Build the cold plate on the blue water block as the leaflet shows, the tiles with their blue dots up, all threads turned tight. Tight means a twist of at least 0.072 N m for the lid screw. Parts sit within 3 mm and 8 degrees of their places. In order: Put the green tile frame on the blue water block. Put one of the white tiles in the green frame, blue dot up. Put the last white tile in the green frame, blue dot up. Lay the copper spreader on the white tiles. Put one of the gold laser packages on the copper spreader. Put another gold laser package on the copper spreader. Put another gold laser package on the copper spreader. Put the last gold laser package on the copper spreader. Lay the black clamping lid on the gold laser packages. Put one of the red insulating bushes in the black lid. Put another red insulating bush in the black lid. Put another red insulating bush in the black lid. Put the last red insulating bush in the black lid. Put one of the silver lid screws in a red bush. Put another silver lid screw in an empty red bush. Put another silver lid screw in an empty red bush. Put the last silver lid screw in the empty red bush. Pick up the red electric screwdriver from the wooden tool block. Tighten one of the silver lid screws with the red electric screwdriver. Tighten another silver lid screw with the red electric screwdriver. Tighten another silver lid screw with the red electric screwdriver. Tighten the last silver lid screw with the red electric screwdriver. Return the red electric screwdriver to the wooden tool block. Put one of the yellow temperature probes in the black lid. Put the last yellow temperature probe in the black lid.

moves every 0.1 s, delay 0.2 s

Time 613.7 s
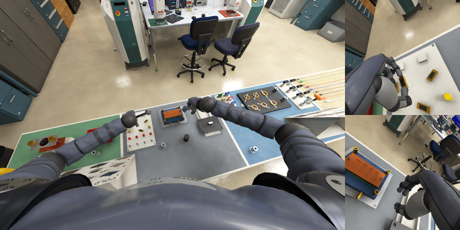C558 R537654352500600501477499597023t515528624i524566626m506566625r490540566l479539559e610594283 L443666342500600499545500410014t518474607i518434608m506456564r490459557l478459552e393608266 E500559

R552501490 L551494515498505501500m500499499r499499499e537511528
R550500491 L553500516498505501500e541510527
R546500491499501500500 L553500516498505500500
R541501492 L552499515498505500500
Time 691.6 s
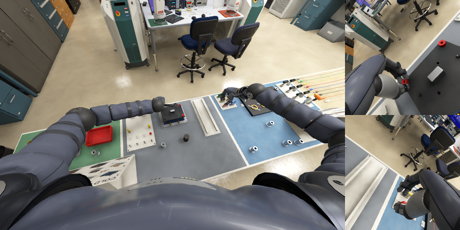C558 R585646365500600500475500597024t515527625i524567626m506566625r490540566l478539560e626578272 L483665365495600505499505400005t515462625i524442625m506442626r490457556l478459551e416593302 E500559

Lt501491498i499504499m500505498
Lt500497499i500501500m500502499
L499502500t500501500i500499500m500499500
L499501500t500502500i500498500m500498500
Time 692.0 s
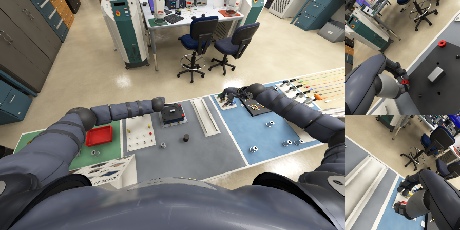C558 R585646365500600500475500597024t515527625i524567626m506566625r490540566l478539560e626578272 L483665365495600505499505400006t515463625i523441625m506442626r490457556l478459551e416593302 E500559

L500500500t500504500i500497500m500497500
L500494500t500505500i500496500m500496500
L499487498t500510499i500492500m500493499r500502503l501501504
L494485487t500507499i500495500m500496499l500501503
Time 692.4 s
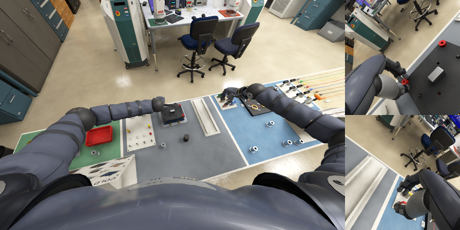C558 R585646365500600500475500597024t515527625i524567626m506566625r490540566l478539560e626578272 L483664365495600505499505400013t515466625i524438625m506438626r490457556l478459551e416593302 E500559

L489488474t500504499i500499500r500502507l501502506e478495492
L483493463499500499500m500501500r500500504l500501503e472496487
L481497458498500498500t500499500r500501503e470498482
L480500456498500498500r500500502l500500502e471500479
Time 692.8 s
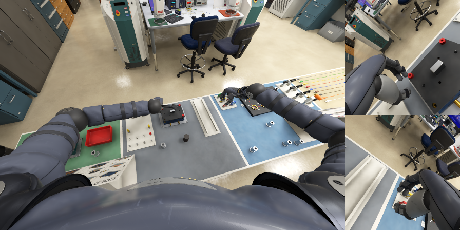C558 R585646365500600500475500597024t515527625i524567626m506566625r490540566l478539560e626578272 L478659355495600505499505400023t515472624i524434625m506434625r490459562l478461556e407591299 E500559

L481501457498500499500e473499479
L482502459498500499500r500500502e475499479
L484503463498500498500r500500502l501500502e478499480
L486507468
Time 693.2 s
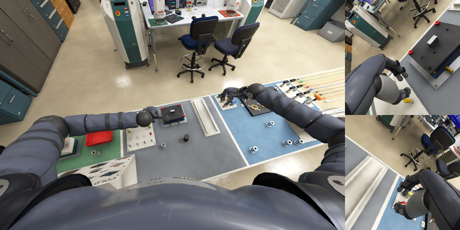C558 R585646365500600500475500597024t515527625i524567626m506566625r490540566l478539560e626578272 L470659336498600503499503400021t515471624i524435625m506435626r490459564l478461558e395591290 E500559

L488512473498500499500
L492516482
L495519491
L498518496
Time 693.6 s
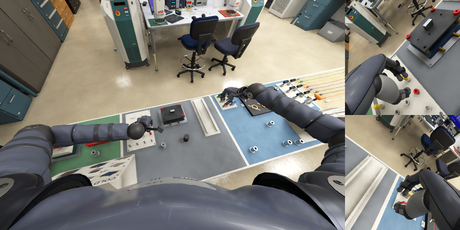C558 R585645365500600500475500597024t515527625i524567626m506566625r490540566l478539560e627578272 L465664325500600501499501400021t515471624i524435625m506435626r490459565l479461559e389592282 E500559

L500514499
L500508500
hold
hold
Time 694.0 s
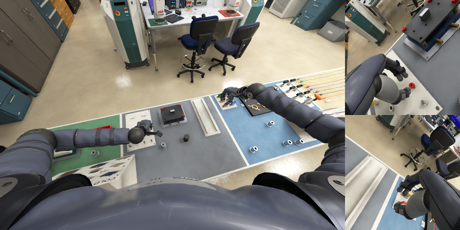C558 R585645365500600500475500597024t515527625i524567626m506566625r490540566l478539560e626578272 L464670324500600500499500400021t515471624i524435625m506435626r490459565l479461560e389594281 E500559

L500500500
L500501500
L500506500
L501511499e503502501
L501513499
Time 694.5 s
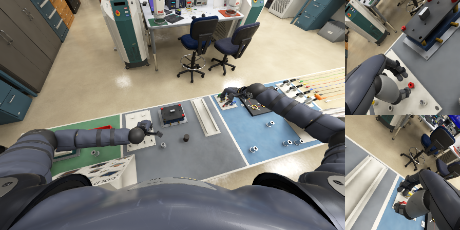C558 R585645365500600500475500597024t515527625i524567626m506566625r490540566l478539560e626578272 L464671324500600500499500400021t515471624i524435625m506435626r490459565l479461560e390595281 E500559

L500512500
L500510499
L500507500
L500504500
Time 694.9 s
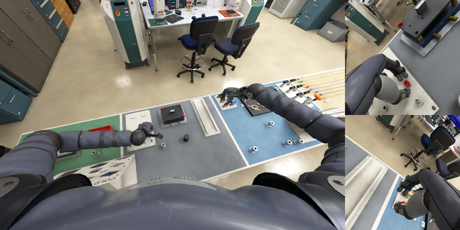C558 R585646365500600500475500597024t515527625i524567626m506566625r490540566l478539560e626578272 L464676323500600500499500400021t515471624i524435625m506435626r490459565l479461560e391596280 E500559

hold
hold
Li500501500m500501500
Lt500496500i500505500m500505500
hold
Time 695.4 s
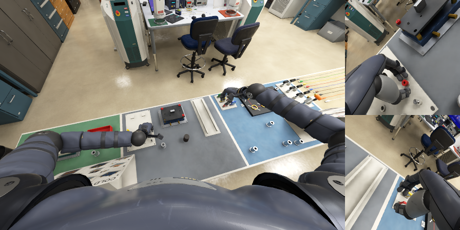C558 R585646365500600500475500597024t515527625i524567626m506566625r490540566l478539560e626578272 L464677323500600500499500400021t515471624i524435625m506435625r490459565l479461560e392597280 E500559

Lt500496500i500505500m500506500
Lt500496500i500505500m500506500
Li500505500m500506500
Lt500496500i500505500m500506500
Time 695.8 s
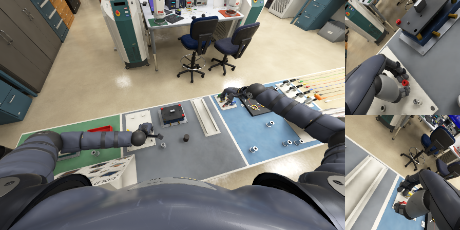C558 R585646365500600500475500597024t515527625i524567626m506566625r490540566l478539560e626578272 L464677323500600500499500400012t515467624i524440625m506441626r490459565l479461560e392597280 E500559

Lt501500500i500503500m500502499
Lt501495499i499502499m500503498
Lt501491497i499504498m499505497r500500497l500500497
Lt501489497m499506497
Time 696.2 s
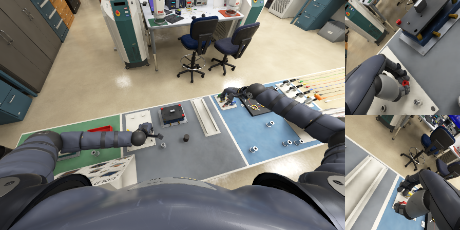C558 R585646365500600500475500597024t515527625i524567626m506566625r490540566l478539560e626578272 L464677324500600500499500400008t515467625i524444626m507444626r490459565l479461560e392597280 E500559

L500496499t500492497m499505497l501500497
L500489500t500494498i499503499m500504498r500500497l501499498
L501478501499500499500l501499498
L502468502498500500500r500500497l500500498e493485507
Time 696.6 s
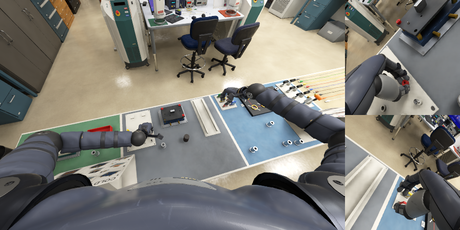C558 R585646365500600500475500597024t515527625i524567626m506566625r490540566l478539560e626578272 L464676323500600500499500400006t515465624i524444625m506444625r490459563l479461557e391596280 E500559

L508465507496500500500r499500497l500500498e499484515
L517468516495500500500
L524477522495501500500t500493498i499504498m500504498r500499498l500499498
L527488525495501500500t499494499i499503499
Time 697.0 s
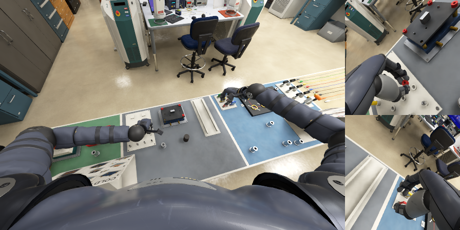C558 R585646365500600500475500597024t515527625i524567626m506566625r490540566l478539560e627578272 L467663326500600496499496400007t515465624i524444625m506444626r490459559l479460554e391591286 E500559

L527496525495500500500l500499499
L525499522496500500500t499494498r499499499
L522501519497500500500i500503499m500503499
L519502517498500500500e523500515
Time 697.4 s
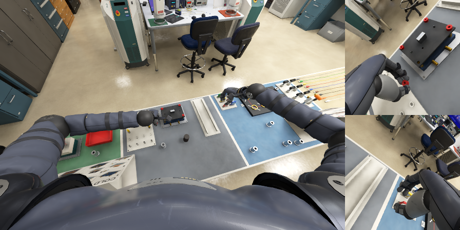C558 R585646365500600500475500597024t515527625i524567626m506566625r490540566l478539560e626578272 L478658336500599489499489401007t515466624i523444625m506444625r490459558l479459552e402591295 E500559

L516504515498500500500
L513507512498500500500
L509509508
L504509503
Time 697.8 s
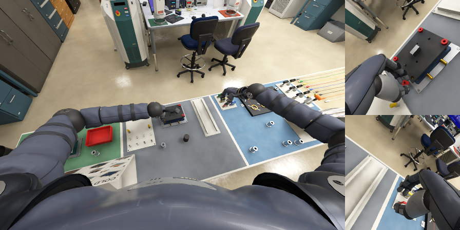C558 R585646365500600500476500597024t515527625i524567626m506566625r490540566l478539560e626578272 L486660343500599484498484401007t515466624i524444625m507444626r490458557l478459552e411592301 E500559

L500507500
hold
hold
L500500500
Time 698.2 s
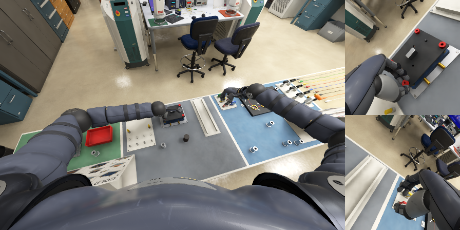C558 R585646365500600500475500597024t515527625i524567626m506566625r490540566l478539560e626578272 L488663344500599484499484401007t515466624i524444625m507444626r490458557l478459552e413593301 E500559

hold
L500502500
L500504501
L500504501
L500503501
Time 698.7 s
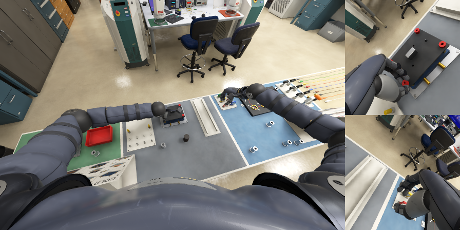C558 R585646365500600500475500597024t515527625i524567626m506566625r490540566l478539560e626578272 L488664344500599484499484401007t515466624i524444625m507444626r490458557l478459552e413594300 E500559

L500502501
L500501501
L500500501501500500500
L500500501503500500500
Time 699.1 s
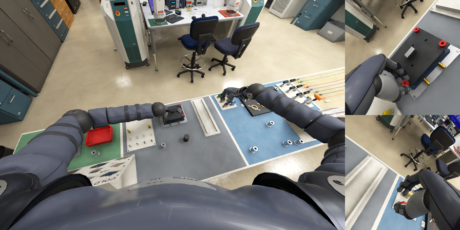C558 R585646365500600500475500597024t515527625i524567626m506566625r490540566l478539560e626578272 L488665345500599484499484401007t514466624i524444625m507444626r490458557l478459552e413594300 E500559

L500501499507500500500
L499501497511500499500
L499501496512500499500
L500501496511500499500t501492498m499505498
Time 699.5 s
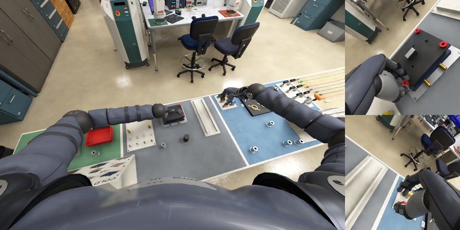C558 R585646365500600500475500597024t515527625i524567626m506566625r490540566l478539560e626578272 L488665345500600492498492400007t514466624i524444625m507444626r490458557l478459552e412596298 E500559

L500501497507500499500t501493498e498503497
L500501499503500500500t501494498m500504498
hold
hold
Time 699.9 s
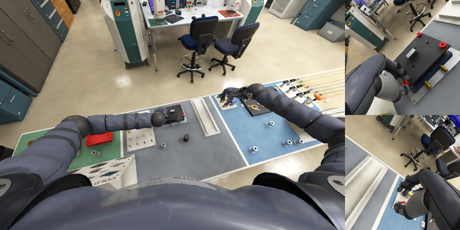C558 R585646365500600500475500597024t515527625i524567626m506566625r490540566l478539560e626578272 L488665344502600505498505400006t515465624i524444625m506445626r490458557l478459552e411597297 E500559

hold
hold
Lt500496499i499502499m500502499
L500499500t500499500i500501500m500501500
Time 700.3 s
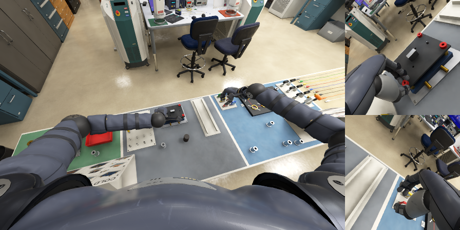C558 R585646365500600500475500597024t515527625i524567626m506566625r490540566l478539560e626578272 L488666344501600505498505400007t515466624i524444625m507444625r490458557l478459552e411597297 E500559

Lt500501500i500499500m500499500
L499498500t500502500i500498500m500498500
L499495500t500503500i500496500m500496500
L500491500t500505500i500494500m500494500
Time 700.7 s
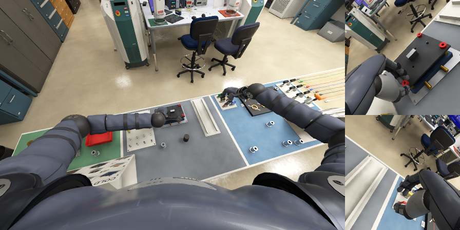C558 R585646365500600500475500597024t515527625i524567626m506566625r490540566l478539560e626578272 L488665344501600505498505400009t515467624i524443625m507443626r490458557l478459552e411597297 E500559

L500489500i500493500m500493500r500500502l500500502
L500487500t500501500r501503504l500500503
L500484500r500502506l500501504
L499484500t500499500r500500504l500500503
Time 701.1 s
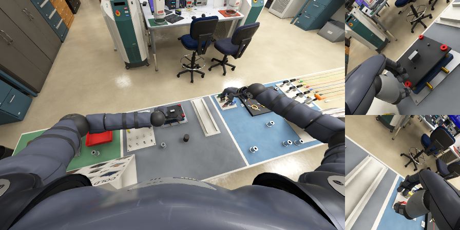C558 R585646365500600500475500597024t515527625i524567626m506566625r490540566l478539560e626578272 L488661344501600505498505400020t515472624i524437625m507437626r490458558l478459553e410596297 E500559

L500490500r500499503l501502503
Lr500500502l501501503
Lr500500502
Lr500500502
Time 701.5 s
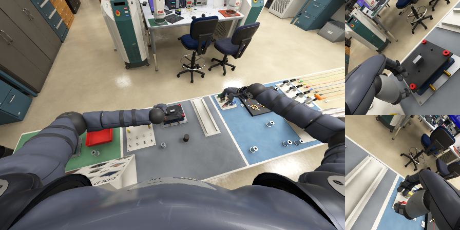C558 R585646365500600500475500597024t515527625i524567626m506566625r490540566l478539560e626578272 L488656344501600505498505400021t515471624i524435625m507435626r490459563l478460557e409594298 E500559

hold
Lt500505502i500494502m499503497
Lt500517503i498481503m498515485
Lt500531501i495469501m499521468
Lt501532498i492469497m501517456
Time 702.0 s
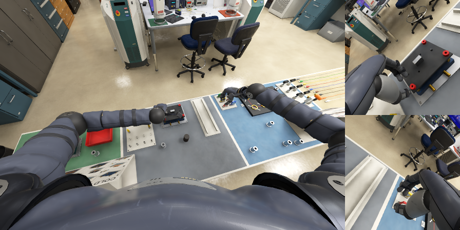C558 R585646365500600500475500597024t515527625i524567626m506566625r490540566l478539560e626578272 L488656344501600505498505400027t515476626i524428627m505440621r490460566l479461559e409594298 E500559

Lt500526496i493477495m501508468
Lt500515497m501500481
Lm500499493
hold
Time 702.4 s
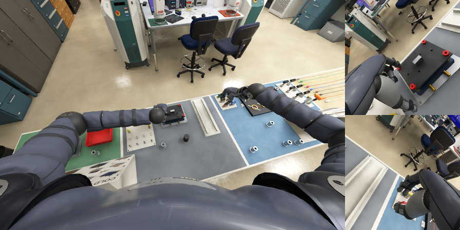C558 R585646365500600500475500597024t515527625i524567626m506566625r490540566l478539560e626578272 L488656344501600505498505400069t515510624i516396624m506457578r490460566l479460559e409594298 E500559

hold
hold
L498500499t500499500i500502501
L493501495t500491501i500516501
L486502489500501500500t500486502i500518498e486496494
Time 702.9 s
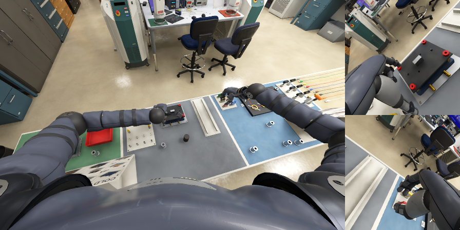C558 R585646365500600500475500597024t515527625i524567626m506566625r490540566l478539560e626578272 L488656344501600505498505400072t515512623i515394624m506456575r490460566l479460559e409594298 E500559

L479502484500504500500t500485499
L474502481500506500500t500487493i500511485
L469504477499508500500t500489487i501511485
L464505473498510501500t501489484i501510487
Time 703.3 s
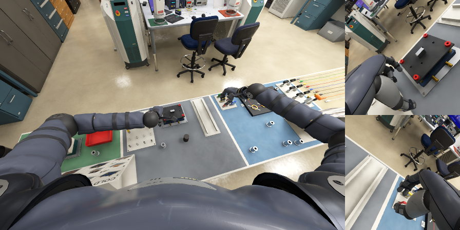C558 R585646365500600500475500597024t515527625i524567626m506566625r490540566l478539560e626578272 L480657338501600505493505400045t515495623i515415620m506456575r490460566l479460559e400592293 E500559

L461505470499512501500t501489488i501510495e460480472
L459505469499512500500t501487493i501510499e460476468
L458505469498513500500t501490497i501512500e463474465
L459505469498513501500t501489499i500505500
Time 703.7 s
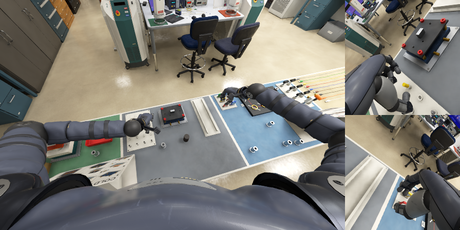C558 R585646365500600500475500597024t515527625i524567626m506566625r490540566l478539560e626578272 L463659325501600504477504403024t516481607i517429607m506456575r490460566l479460559e382584280 E500559

L461505470499512501500t501493500i501505500
L463506472499511500500i500503500
L466507475498510500500t500500501i500501500
L471508478498508500500t500503499i501504499m500500499r500500499
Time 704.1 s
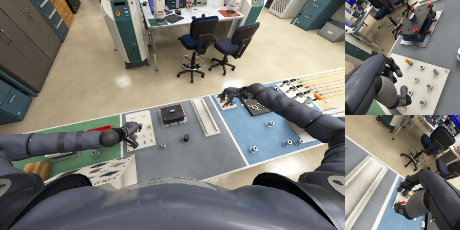C558 R585645365500600500475500597024t515527625i524567626m506566625r490540566l478539560e626578272 L445661312500600502459502409009t517471606i518436608m506456574r490460566l479460559e370573264 E500559

L477512483499506500500t500501500i500501500m501500500r500500501
L483515488500505500500t500500499m500500499r500500501
L491516493t500496499i500502499m500500499r500500499l500500499
L497514498t500498500i500501500m499500500r500501500l500500501
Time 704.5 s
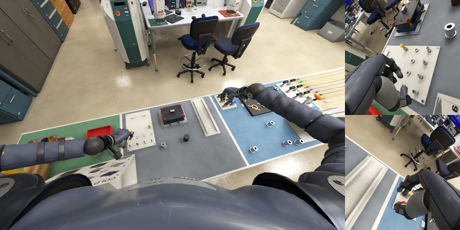C558 R585645365500600500475500597024t515527625i524567626m506566625r490540566l478539560e626578272 L435666304500600500449500414010t517472606i518438608m507457574r490460566l479460559e366568256 E500559

L500509500t500498500i500503499r500500499l500501500
Lt500499501i500499501m500500501r500500501
hold
hold
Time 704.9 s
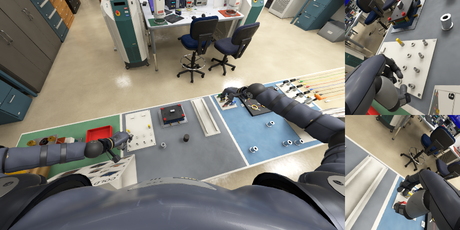C558 R585646365500600500475500597024t515527625i524567626m506566625r490540566l478539560e626578272 L434671304500600500449500414006t517469606i518439607m506457574r490460566l478461559e366570256 E500559

L500506500
L500512500
L499514500
L499513500
L500511500
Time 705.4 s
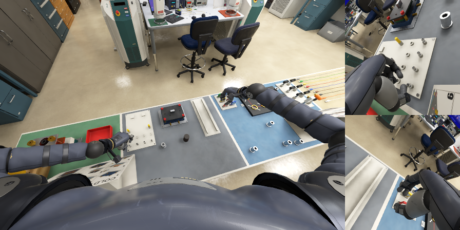C558 R585645365500600500475500597024t515527625i524567626m506566625r490540566l478539560e626578272 L434674304500600500449500414006t517469607i518438608m506457574r490460566l478461559e367573257 E500559

L500508500
L500504500
hold
hold
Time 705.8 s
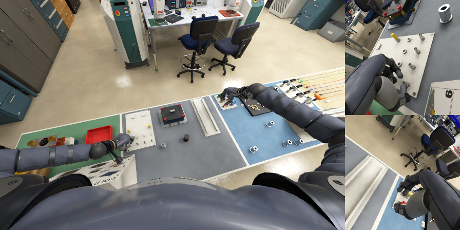C558 R585645365500600500475500597024t515527625i524567626m506566625r490540566l478539560e626578272 L434678304500600500449500414006t517469607i518438608m506457574r490460566l478461559e368575257 E500559

Lt500496500i500504500
Lt500495500i500505500
Li500505500
Lt500497500i501505500
Li501505500
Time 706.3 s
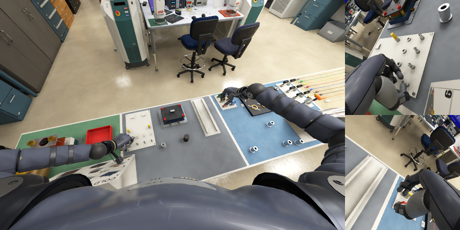C558 R585645365500600500475500597024t515527625i524567626m506566625r490540566l478539560e626578272 L434678304500600500449500414000t517465607i518442608m506457574r490460566l478461559e368575257 E500559

Lt500501500i500503500
Lt500501498i500502498m500500499r500500499
Lm500500497r500500497l501499498
Lt501497498i501503498
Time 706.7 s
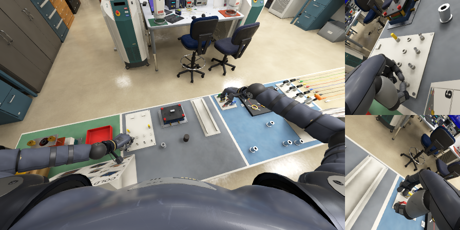C558 R585645365500600500475500597024t515527625i524567626m506566625r490540566l478539560e626578272 L434678304500600500449500414000t517465607i519445608m506457574r490460566l478461559e368575257 E500559

Li500502500m500500497r500500497l501499498
L500499500m500500497r500500497l500500498
L500498500t500497500r500499498l500500498
L500498500t500497499r500499498
